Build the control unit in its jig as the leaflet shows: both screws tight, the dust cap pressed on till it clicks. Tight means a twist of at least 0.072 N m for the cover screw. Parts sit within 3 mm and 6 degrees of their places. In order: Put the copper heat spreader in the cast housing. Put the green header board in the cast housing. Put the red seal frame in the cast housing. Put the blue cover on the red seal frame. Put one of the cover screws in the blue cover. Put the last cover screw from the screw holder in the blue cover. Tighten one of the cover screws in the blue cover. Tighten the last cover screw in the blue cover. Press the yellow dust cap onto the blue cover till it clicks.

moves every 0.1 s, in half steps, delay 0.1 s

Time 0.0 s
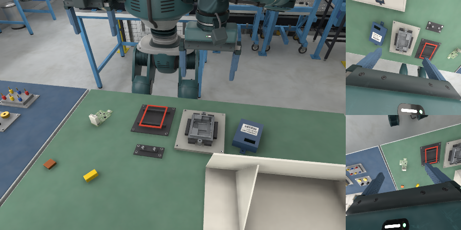C543 R439569417500600501598500480110e378540451 L519580372500600499402500519110e573546420

hold
B502502503
B508508510
B517516520
B524523529
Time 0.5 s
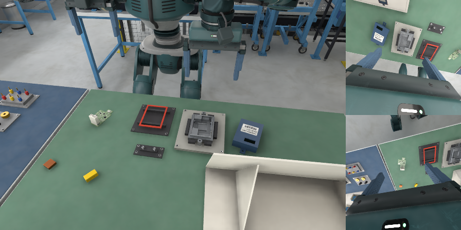C543 R443569414500600500598500482110e380540448 L524579370500600499402500517110e575546419

B529528536
B532531540
B534533542
B533532541
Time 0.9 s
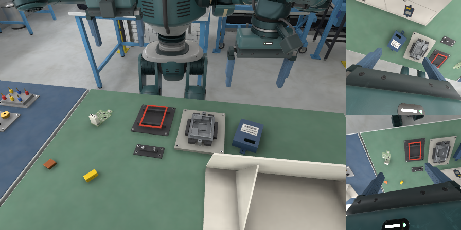C543 R468569392500600501600500495110e402540416 L554580359500600499400500504110e600546414

B530529537
B525525531
B519518523
B511510514
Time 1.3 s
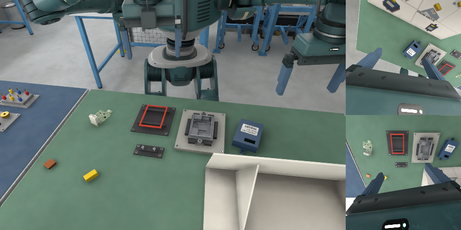C543 R488569378500600501600500504110e418540398 L576580353500600499400500495110e615546413

hold
hold
hold
hold
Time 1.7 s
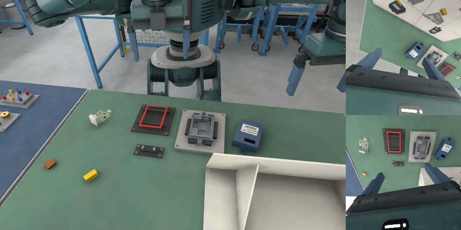C543 R490569377500600501600500506110e422540393 L579580353500600499400500494110e619546413

hold
hold
hold
R477514492500504500460e475492514 L506512518500480500481
R452530485500510500460e451486529 L512524537500460500500
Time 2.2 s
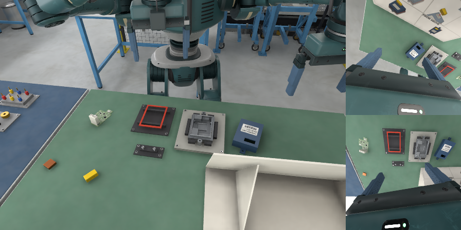C543 R490569377500600501600500506110e422540393 L579580353500600499400500494110e619546413

R434540478500514500460e437496536 L513528547500444500500
R421548474500516500460e435516536 L513530549500434500500
R413552470500518500460 L515534549502432500500
R413554472500518500465 L515532547502432500500
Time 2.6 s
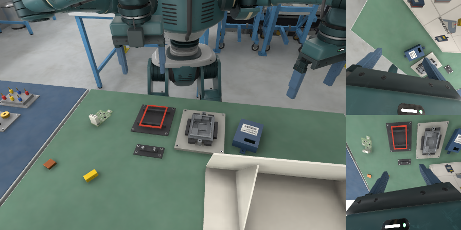C543 R477578372500600501600500496078e410541400 L582586362500600499411500455110e627549420

R413554472498516500500 L515530547502430500500
R413554470498516500500 L515530549500430500500
R415552472500518500500 L515530549500430500500
R415552472500518500500 L515530549500430502500
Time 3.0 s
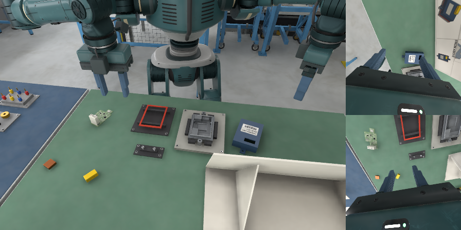C543 R457590365500600500599500483043e398548409 L585593373501600499446500416091e633552429

R415552470500516502500 L515532549500430502500
R413554470500516502500 L515530549502430500500
R413554472498518500500 L515530547502430500500
R413554472498518500500 L515530547500430500500
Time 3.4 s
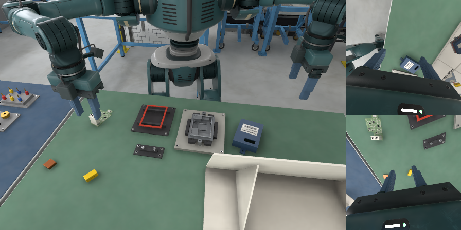C543 R438602358500600501595500470043e391554416 L588600384500600500497500400091e638555439

R415552472500518500500 L515532549500430500500
R415552472500518500500 L515532547502434500500
R415552472498516502500 L512528543502448500500
R419552474498516502500 L510522537500464500500
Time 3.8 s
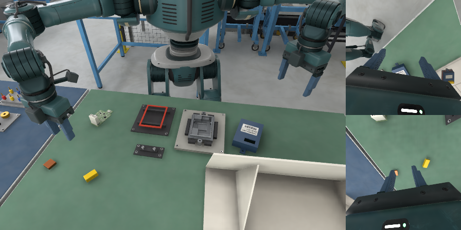C543 R419614352501600501590500457043e388558420 L591607394500600500548500412091e642557449

R436546480498514500500 L506514523500480500500
R458536486500508500500
R479520492500504502500
hold
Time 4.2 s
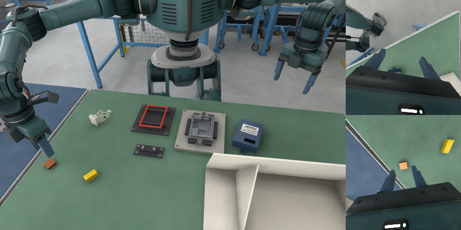C543 R405624347500600501586500448043e388562420 L593610400500600500563500422091e643558455

hold
hold
hold
R502526498
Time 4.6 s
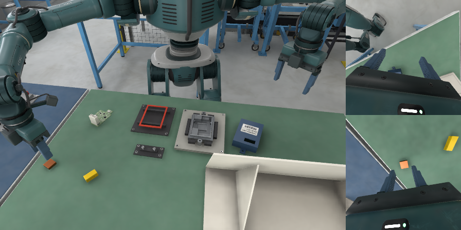C543 R404625347500600500585500448043e388562420 L593610400500600500563500422091e643558455

R502550496500502500500
R502556496 L500500500
R500544498
R500524500
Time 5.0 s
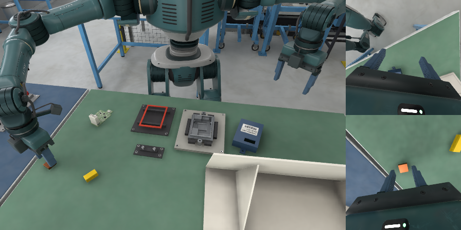C543 R405633346500600500585501447043e389564419 L593610400500600500562500422091e643558455

R500508500
hold
R500500500500500500471
hold
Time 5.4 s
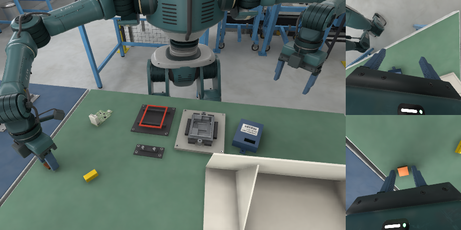C543 R405636346500600500585500447043e390566418 L593610400500600500562500422091e643558455

hold
hold
hold
hold
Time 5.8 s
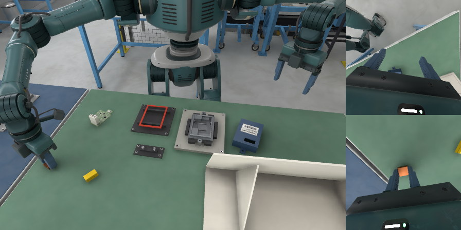C543 R405636346500600500585500447025e390566418 L593610400500600500562500422091e643558455

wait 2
R504474502
R517450504
R545452512500498500500
R576468519500496500500e500486498
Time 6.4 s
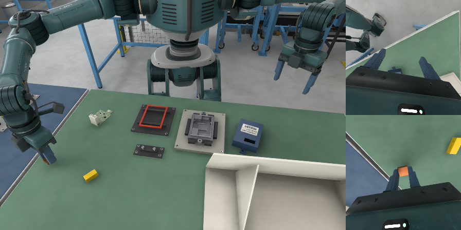C543 R410629348500600500585500448025e389563419 L593610400500600500562500422091e643558455

R593482523500492500500e503490494
R599492525500490498500e510496483
R601498524502492498500 Le502496500
R601496524502492498500
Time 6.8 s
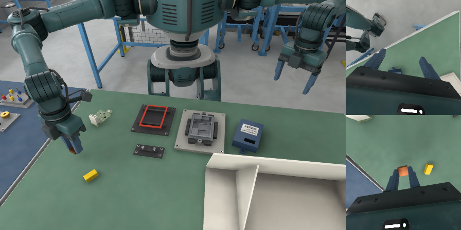C543 R428626353500600500588500452025e390562418 L593610400500600500562500422091e643558455

R599496527500490500500
R599496527500490500500
R601496524500490500500
R601496524500490500500
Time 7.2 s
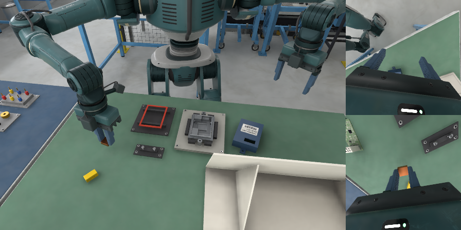C543 R450625359500600500591500459025e395562411 L593610400500600500562500422091e643557455

R599496525500492498500
R599496525500492498500
R601496524500490500500
R601496524500490500500
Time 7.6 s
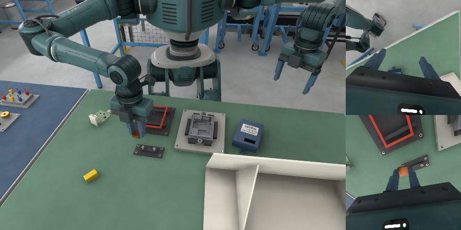C543 R472624365500600500594500465025e405563402 L593610400500600500562500422091e643557455

R599496527500490500500
R599496527500490498500
R599496525500492498500e579494462
R599496525500492500500e583494466 Le502496500
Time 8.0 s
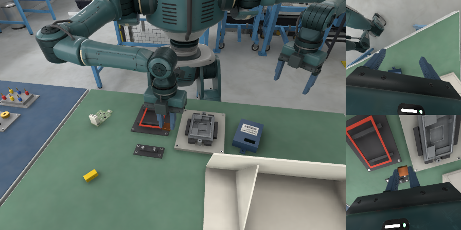C543 R497624371500600500596500473025e425564391 L593610400500600500562500422091e643558455

R597496525500490500500
R591500523500490498500
R572512519500494498500
R550520513500496500500
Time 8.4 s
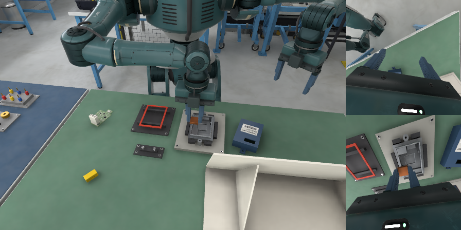C543 R515623376500600500598500479025e439564387 L593610400500600500562500422091e643557455

R525516506
hold
hold
hold
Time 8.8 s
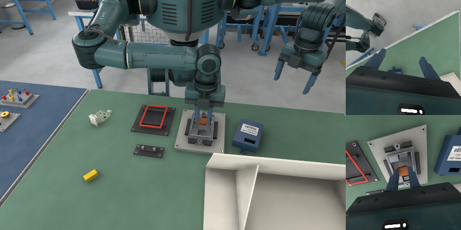C543 R520626377500600500598500480025e445566386 L593610400500600500562500422091e643557455

R498510502
R498520502
R498524500
R500522500
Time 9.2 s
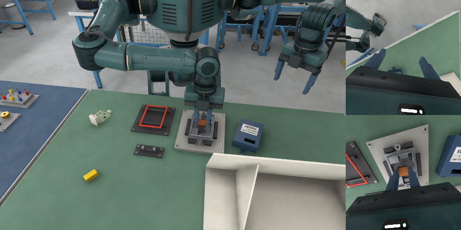C543 R519629378500600500598500480025e445567386 L593610400500600500562500422091e643557455

R500518500
R500514500
R500508500
hold
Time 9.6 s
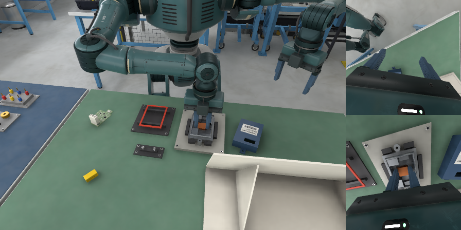C543 R519632378500600500598500480025e445569386 L593610400500600500562500422091e643557455

hold
R500502500500500500515
R500500500500500500508
hold
hold
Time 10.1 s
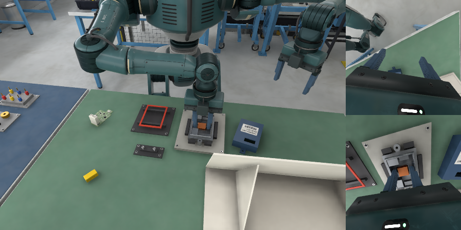C543 R519632378500600500598500480033e445569386 L593610400500600500562500422091e643557455

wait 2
R498474500
R492448501
R466444505500502500500
R435454510500506500515
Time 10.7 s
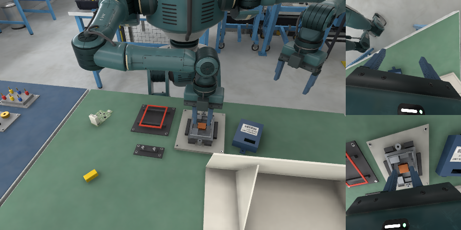C543 R519627378500600500598500480033e444566386 L593610400500600500562500422091e643557455

R413474513500508500500
R403490513500510500500
R401498514502512500500
R399500514502512500500
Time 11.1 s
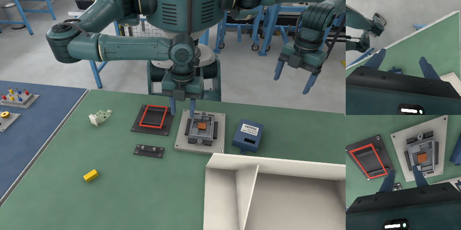C543 R501620380500600499597500474048e426562390 L593610400500600500562500422091e643557455

R399500514500510502500
R399498514500510502500
R399498514502512500500
R399500514502512500500
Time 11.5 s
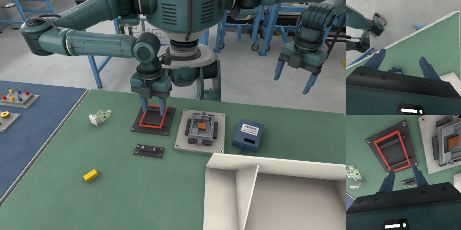C543 R479620383500600499594500466048e405562401 L593610400500600500562500422091e643557455

R399500514500510502500
R401498514500510502500
R401498514500512500500
R399500516500512500500
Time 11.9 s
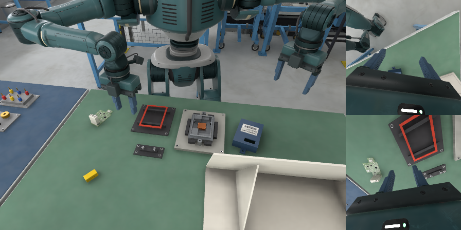C543 R456619386500600500591500458048e389561419 L593610400500600500562500422091e643557455

R401502514502510502500
R407504513502510502500
R429512509500508500500
R450520507500506500500
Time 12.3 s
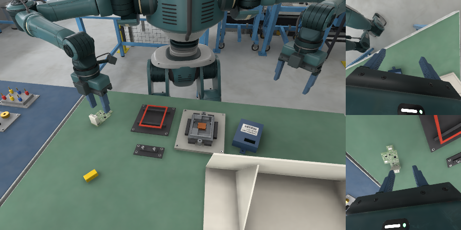C543 R434620388500600500587500451048e379559439 L593610400500600500563500422091e643557455

R474516503500504502500
R492506501
hold
hold
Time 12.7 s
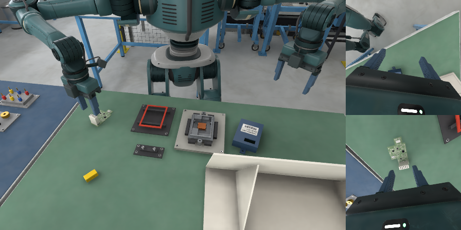C543 R428622389500600500585500448048e377559445 L593610400500600500563500422091e643557455

R502520498
R502542496
R502546496
R500538500500500500471
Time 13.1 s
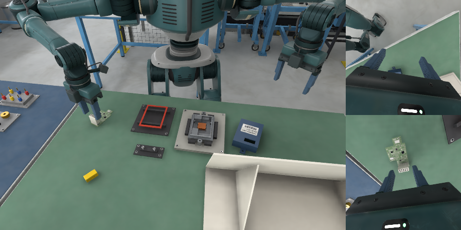C543 R428628389500600500585500448048e378560443 L593610400500600500562500422091e643557455

R500524502
R500510500
hold
hold
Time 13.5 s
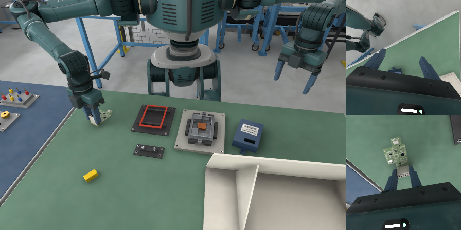C543 R428633389500600500585500448029e378561442 L593610400500600500562500422091e643557455

hold
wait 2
R506476497
R516452496
R543452490500496500500e509492465
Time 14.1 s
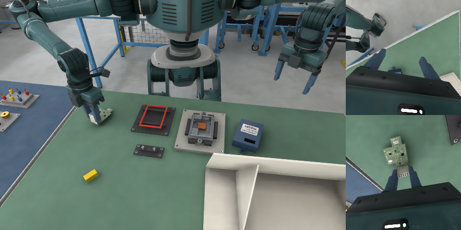C543 R429629388500600500585500448029e378561442 L593610400500600500562500422091e643557455

R575466483500492500500e520492434
R592480477500490500500e532498415
R598490476500490500500e541508410
R598494474500490500500e553508406
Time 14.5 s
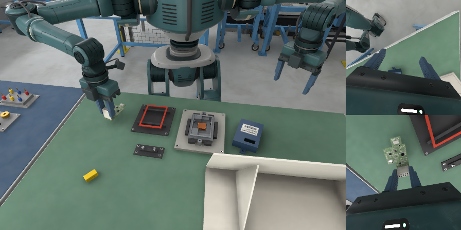C543 R448622384499600500589501454029e385561424 L593610400500600500563500422091e643557455

R600494474500490498500
R598494476500488498500
R598494476500488500500
R600494476500490500500
